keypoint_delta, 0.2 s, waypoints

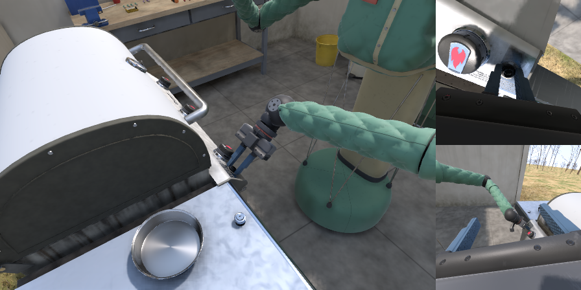R 80 209 955, 24 7 -97, -91 -32 -25, 110. L -3 572 505, -67 64 -37, 62 20 -76, 25. Camera 1456, -6 69 72, 100 9 0

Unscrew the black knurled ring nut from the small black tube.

R500500500500500501500500501 L500500499487503527513499475
